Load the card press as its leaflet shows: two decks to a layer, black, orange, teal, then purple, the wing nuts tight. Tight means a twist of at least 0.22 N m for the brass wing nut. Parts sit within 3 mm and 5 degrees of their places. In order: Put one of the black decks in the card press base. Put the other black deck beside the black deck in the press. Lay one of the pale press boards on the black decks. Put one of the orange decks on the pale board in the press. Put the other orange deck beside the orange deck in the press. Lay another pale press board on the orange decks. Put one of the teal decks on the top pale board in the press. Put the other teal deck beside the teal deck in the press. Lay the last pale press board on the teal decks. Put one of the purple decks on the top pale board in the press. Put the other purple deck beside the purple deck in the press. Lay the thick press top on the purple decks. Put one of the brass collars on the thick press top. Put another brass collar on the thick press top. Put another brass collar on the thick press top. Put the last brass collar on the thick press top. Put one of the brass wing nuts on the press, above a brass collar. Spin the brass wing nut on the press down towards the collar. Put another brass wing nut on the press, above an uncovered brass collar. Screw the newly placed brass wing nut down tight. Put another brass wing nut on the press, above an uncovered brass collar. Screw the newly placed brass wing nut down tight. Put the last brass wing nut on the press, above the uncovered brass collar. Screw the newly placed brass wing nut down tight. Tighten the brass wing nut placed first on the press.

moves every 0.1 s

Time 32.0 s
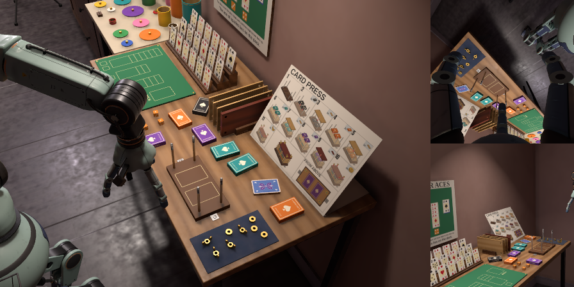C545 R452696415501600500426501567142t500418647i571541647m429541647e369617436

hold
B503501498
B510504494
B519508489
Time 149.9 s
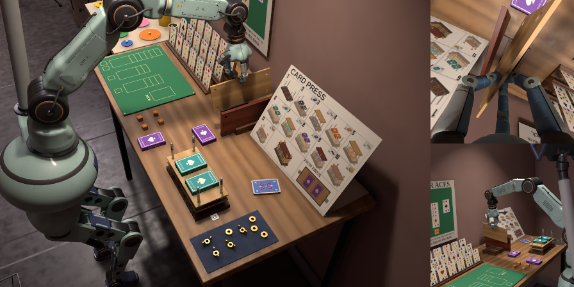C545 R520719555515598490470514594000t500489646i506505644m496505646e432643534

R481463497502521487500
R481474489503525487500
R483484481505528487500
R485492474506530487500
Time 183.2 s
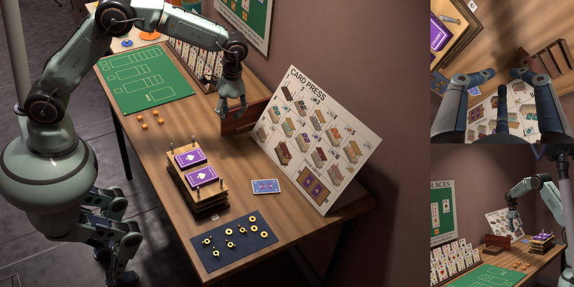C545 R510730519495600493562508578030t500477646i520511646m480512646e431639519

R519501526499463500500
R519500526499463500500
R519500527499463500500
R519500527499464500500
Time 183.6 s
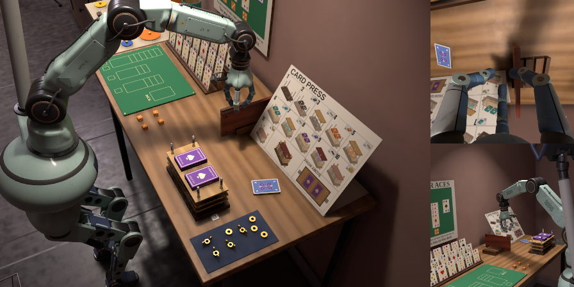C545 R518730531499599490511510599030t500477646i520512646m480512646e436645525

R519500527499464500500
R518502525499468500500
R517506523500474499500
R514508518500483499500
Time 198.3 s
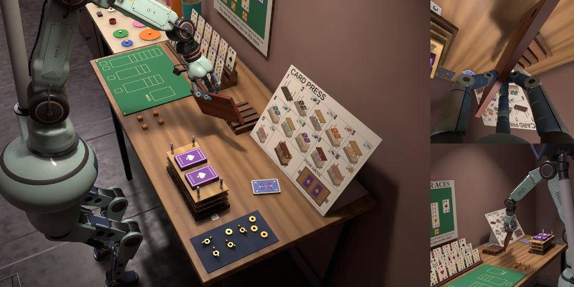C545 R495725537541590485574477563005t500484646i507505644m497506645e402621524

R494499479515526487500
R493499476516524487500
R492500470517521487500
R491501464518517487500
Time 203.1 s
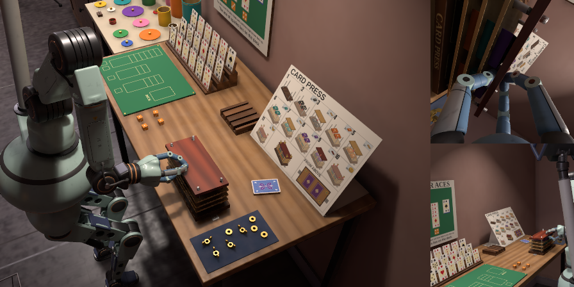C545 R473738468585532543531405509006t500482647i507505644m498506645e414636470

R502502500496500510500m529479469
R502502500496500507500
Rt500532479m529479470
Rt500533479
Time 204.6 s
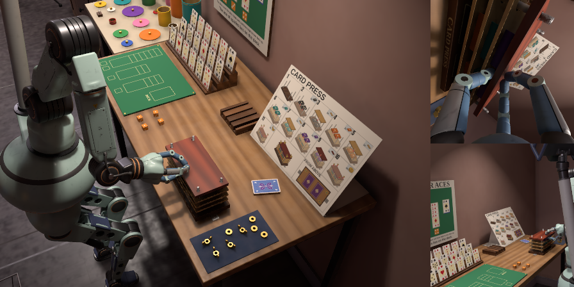C545 R473739468581542541540409513013t500478648i510507644m495508644e412632475

R497500499
R493500497
R488501495
R486499493
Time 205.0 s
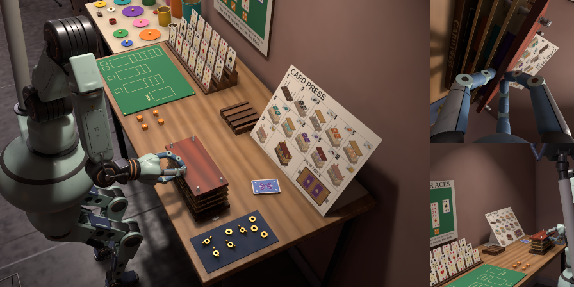C545 R470739467581542541540409513014t500478648i510507645m494508645e411632474

R486496493m500498500
R488490494t500501499i501500500m496500500
R491481496t500502499i503501501m493502501
R494478498t500503499i504502502m493503502
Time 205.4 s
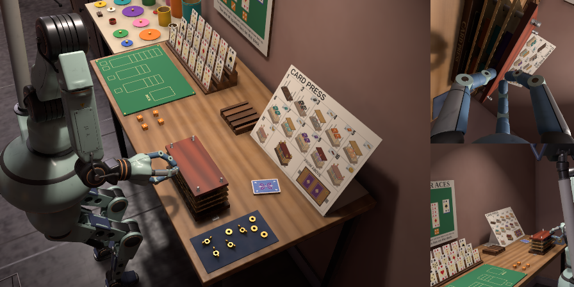C545 R465734464581542541540409513015t500479648i512507645m491507645e406629475

R497482499m494502502
R499489499
R500495499i501500500
Ri501500500
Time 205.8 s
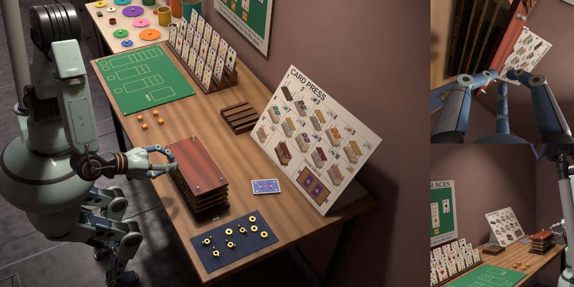C545 R464729464581542541540409513019t500481647i515509646m485509647e403626479

hold
hold
Rt500497500i503502501m497501501
Rt500482505i516509505m483509505
Rt500463505i536521505m464520505
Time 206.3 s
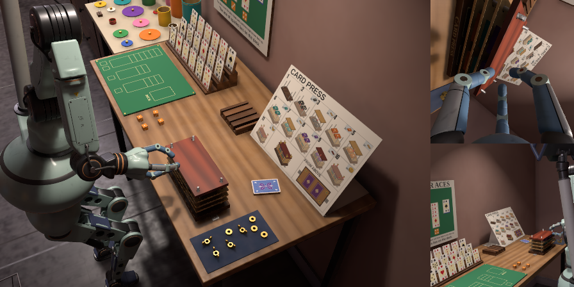C545 R464729464581542541540409513042t500470651i524514650m475514650e403626479

Rt500451501i547527500m453527500
Rt500458495i540523495m460523495
Rt500473494
Rt500486496
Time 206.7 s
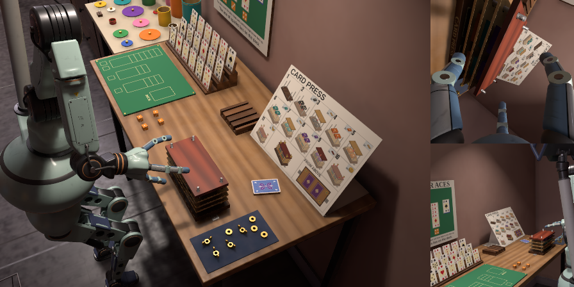C545 R464729464581542541540409513142t500420647i569540647m431540648e403626479

hold
hold
Rt500501500
R501500500498500501500t500514500i490494500m510494500
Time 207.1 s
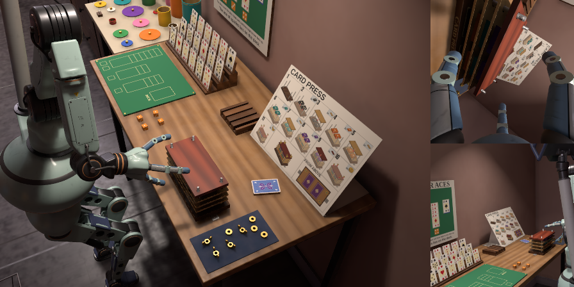C545 R464729464581542541540410514142t500418647i570541647m429541647e403626479

R502499499496502501500
R505498499490504500500t500511499i491495499m509495499
R510497498483506500500t500507499i491495499m508495499
R514496497476507502500t500506500i490494500m509495500
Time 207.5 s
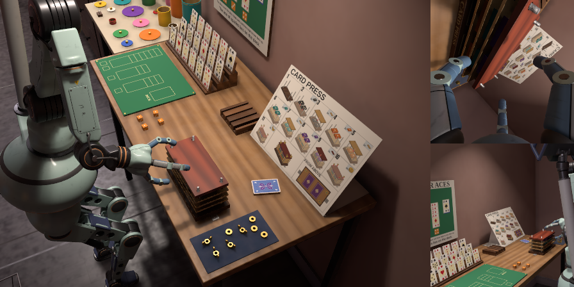C545 R467728463583549526542414528115t500434646i556532646m443533647e402623486

R517495494470509504500t500505500i489494500m510494500
R518494492468510507500t500506500i489494500m510494500
R520493491468510510500t500507500i489494500m510495500
R521493492472508514500t500508500i489494499m510494500
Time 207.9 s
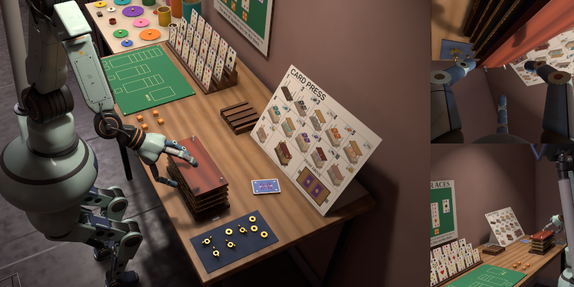C545 R476727458578562490556440557090t500442646i543525646m455526647e396618503

R522494493476507517500t500508500i490494495m510494497
R523495494481507520500t500509500i490494490m510494493
R525496495486507522500t500509500i489493488m511494488
R527494493489508522500t500512496i490494491m511494489
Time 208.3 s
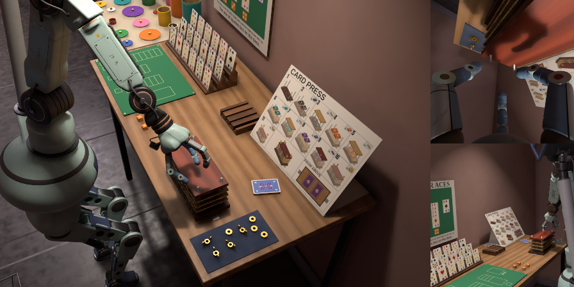C545 R485725454555576465574476562060t500453646i528516635m470517637e396618509

R527493489491510522500t500512492i490494496m510495493
R526492486496512522500t500512489i492496499m509495497
R525494485503514522500t500512490m505497499
R522497487512513521500t500509494m504497500
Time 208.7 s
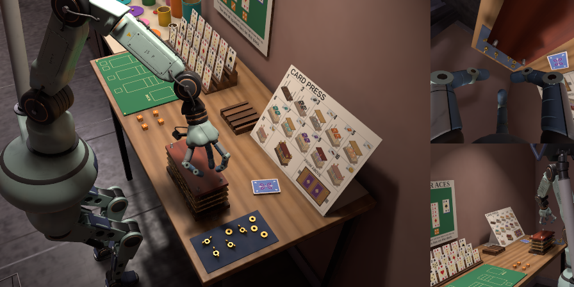C545 R496723448520588457588504548036t500470634i520512633m479512633e411624506

R521499489521510518500t500507498
R519498490526506514500t500505500
R516497490526502508500t500505500
R511496491521500503500t500499499i497498498m503498498
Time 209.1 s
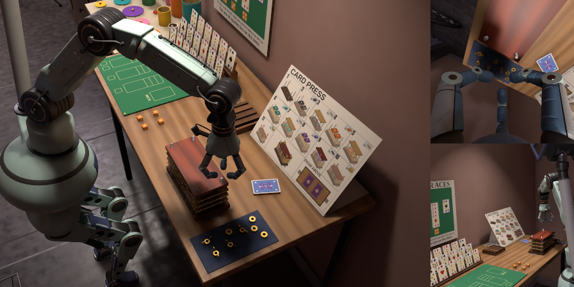C545 R503722445500599490590504543029t500477633i519511633m481511633e427637493

R506497493514499501500t500502500i500499500m501500500
R503498496508499500500t500502500
Rm499501501
Ri501501500
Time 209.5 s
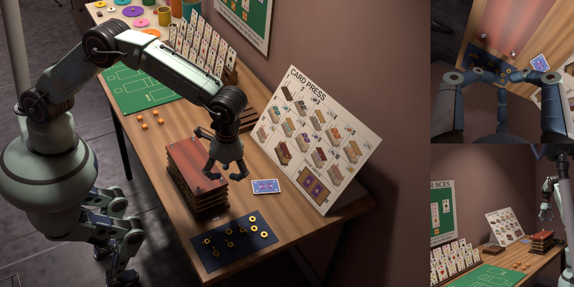C545 R504722444500600500590500544027t500478633i519511633m481511633e430642487

hold
hold
B501498500
B504491500
B507482500
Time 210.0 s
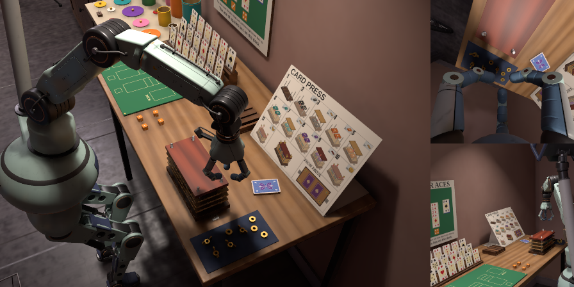C545 R506721443500600500590500544028t500478633i519511633m481511633e432642486

B510476500
B510474500
B509477500
B507483500
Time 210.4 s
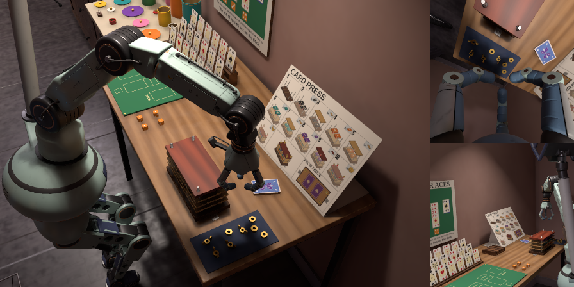C545 R515722435500600500590500544028t500478633i519511633m481511633e440642478

hold
hold
hold
hold
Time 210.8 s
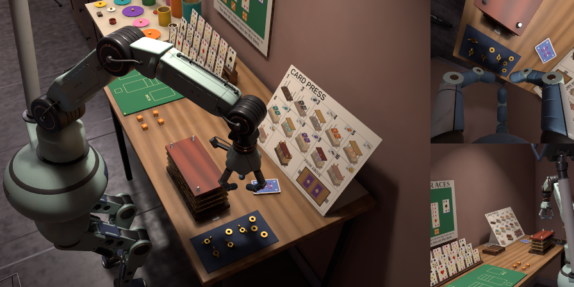C545 R515721435500600500590500544028t500478633i519511633m481511633e441642477

hold
hold
hold
R503506498
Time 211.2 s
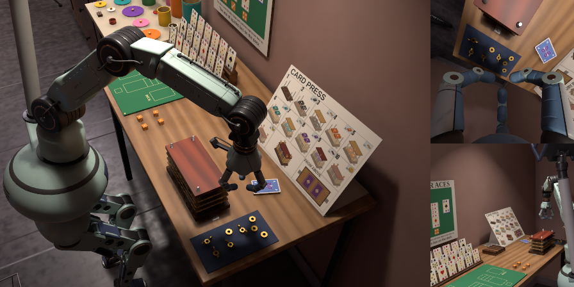C545 R515722434500600500590500544028t500478633i519511633m481511633e441642477

R509514496
R516525492
R521535489
R523540487
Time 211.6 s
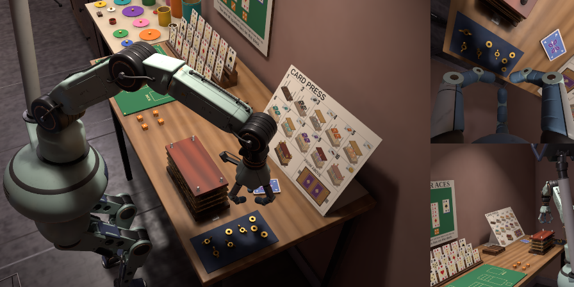C545 R523734431499600500590500544028t500478633i519511633m481511633e448650473

R523540487
R522538489
R519534491
R513527494
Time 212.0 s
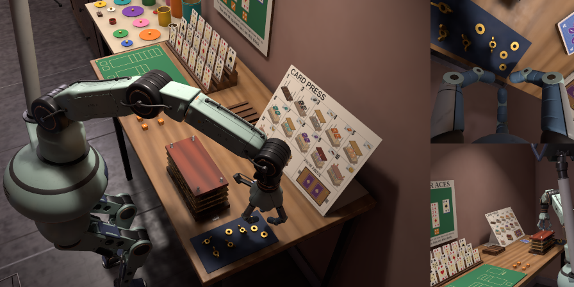C545 R531749426499600500590501544028t500478633i519511633m481511633e457667467

R507518497
R503512499
R501510500
R500512500
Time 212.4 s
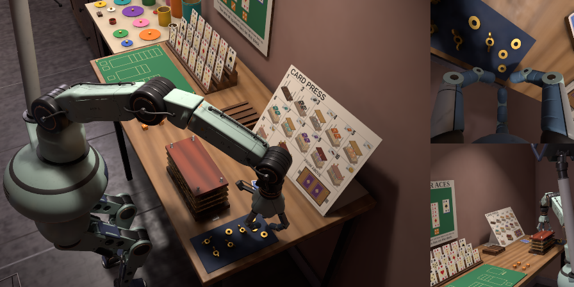C545 R533755426500600500590500544028t500478633i519511633m481511633e458672466

R500515500
R500513500
R500509500
R500505500
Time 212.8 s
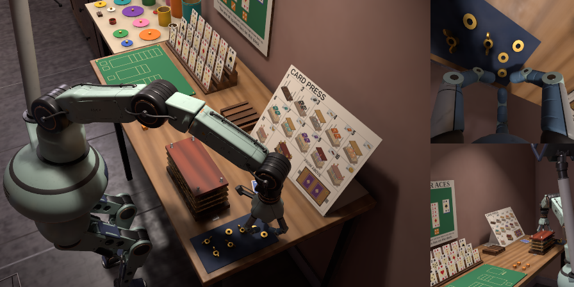C545 R533760426500600500590500544028t500478633i519511633m481511633e459674466

hold
hold
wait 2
R500502499
R500506499
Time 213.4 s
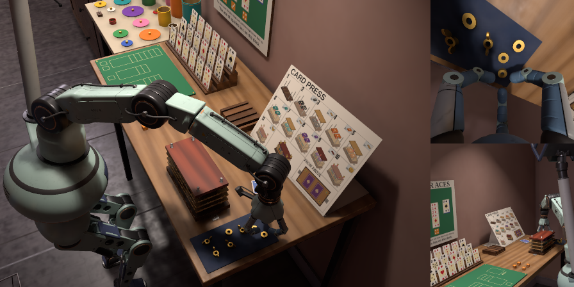C545 R533761426500600500590500544028t500478633i519511633m481511633e459674466

R501512499
R501515499
R501516499
R500514500
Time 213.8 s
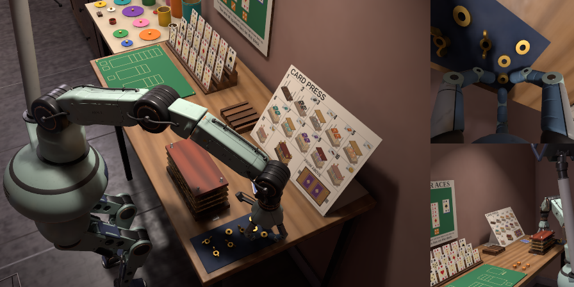C545 R533767425500600500590500544028t500478633i519511633m481511633e460678465

R500510500
R500505500
R500502500
hold
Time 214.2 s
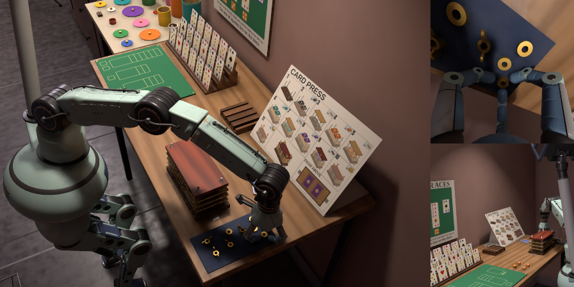C545 R533769425500600500590500544028t500478633i519511633m481511633e461679465

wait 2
Rt500505500i496497500m505497500
hold
Rt500505500i496498500m505497500
Rt500504500i495498500m505497500
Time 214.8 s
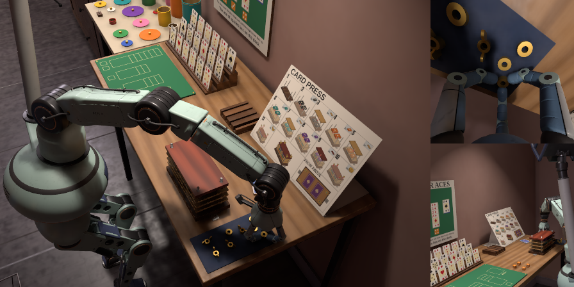C545 R533769425500600500590500544018t500483633i516509633m486508633e461679465

Rt500504500i495498500m505497500
Rt500500499i499499499m502499498
Rt500501498i496498497m504498496
Rt500502497i495498496m505497495
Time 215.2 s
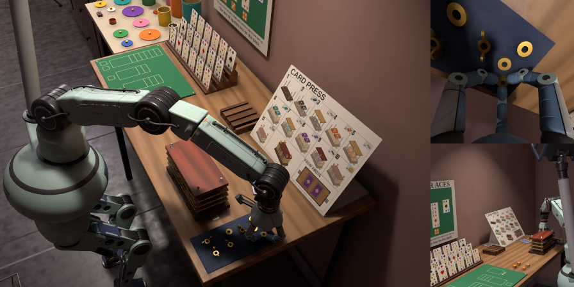C545 R533769425500600500590500544016t500484633i515508633m487507633e461679465

R500499500
R500497500m504498498
R500494500t500502499
R500491500i496498498
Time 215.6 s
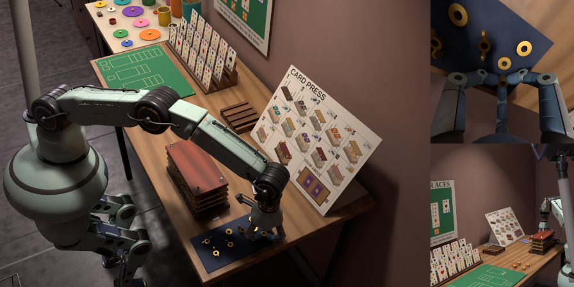C545 R533768425500600500590500544015t500484632i514508632m487507632e460678465

R499489501
R498488502
R493483507
R486476513
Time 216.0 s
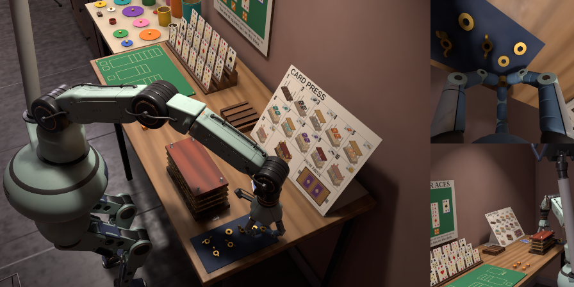C545 R531762426500600500590500544015t500484632i514508632m487507633e459673466

R479469520
R473466526
R469466529
R468466530
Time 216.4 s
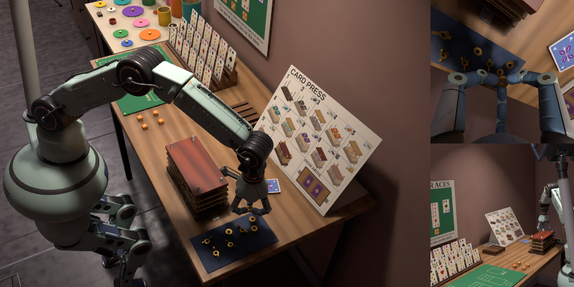C545 R520748437501600500590499544015t500484632i514508632m487507633e450651475

R469466529
R469466529
R471470528
R474476525
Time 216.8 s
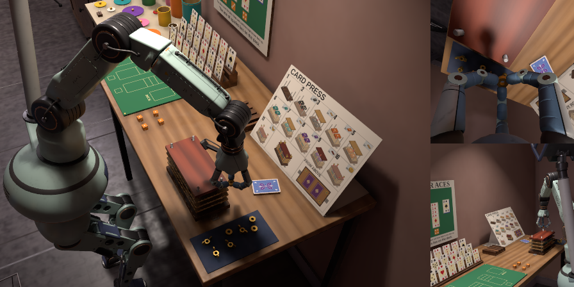C545 R507734449501600499590499544015t500484632i514508632m487507633e436635485

R481484518
R489493510
R495499505
hold
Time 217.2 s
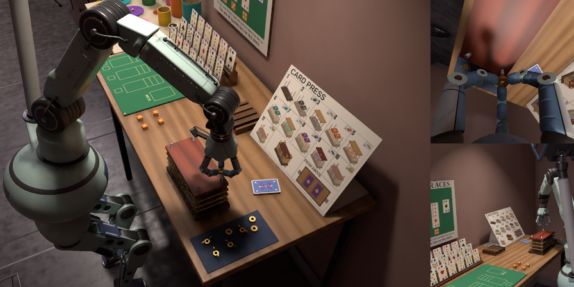C545 R501730454500600500590500544015t500484632i514508632m487507633e431630489

hold
Ri496497497
hold
hold
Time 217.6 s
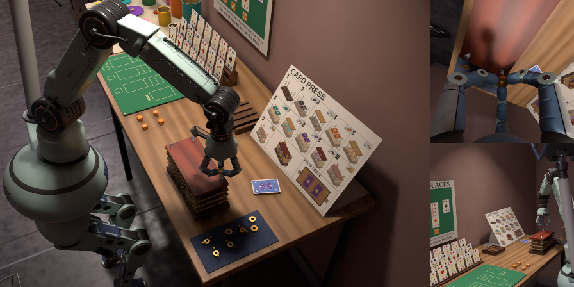C545 R501730455500600500590500544015t500484632i514507632m487507633e431630489

R501502499501500501500
R501506498502500501500
R502511497503500501500
R502513497504500501500
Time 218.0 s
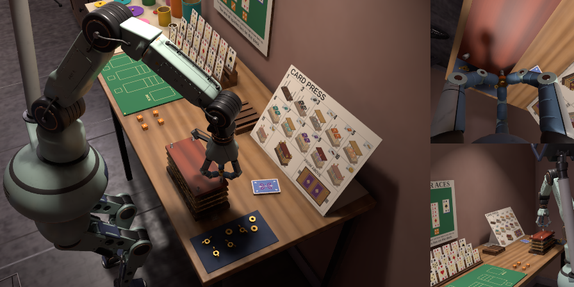C545 R502733454499600503590500544015t500484632i514507632m487507633e433632488

R501512498
R500510500
R500509501500500500500
R500509500
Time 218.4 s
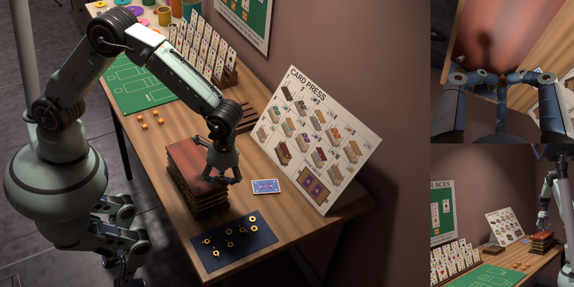C545 R502737454498600505590500544015t500484632i514507632m487507633e435634486

R500507499
R500504500
R500502500
hold
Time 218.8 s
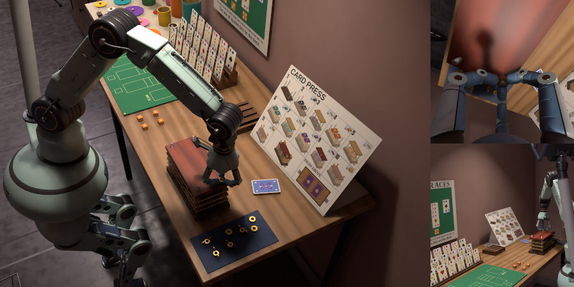C545 R502740454498600505590500544015t500484632i515507632m487507632e436635486

hold
hold
Rt500501500i498499499m502499499
Rt500499500i499500500m501500500
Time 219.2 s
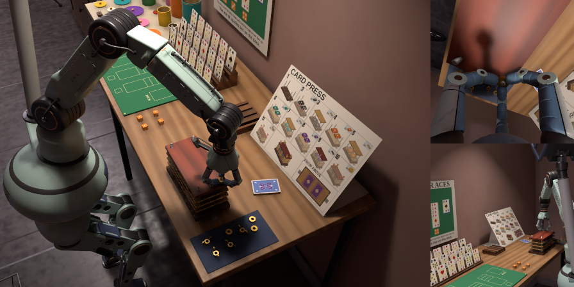C545 R502740454498600505590500544016t500484632i515507632m487507633e436635486

Rt500498500i502501500m498501500
Rt500496500i504502500m496502500
Rt500496500m496502500
Ri502502500m496503500
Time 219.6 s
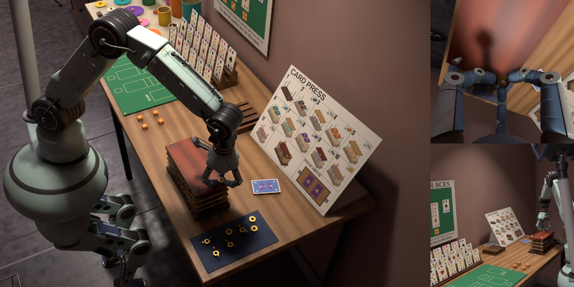C545 R502740454498600505590500544024t500479632i518509632m483509633e436635486

Rm497502500
Rt500499500
R500497500500501500500i501501500m499501500
R500491500
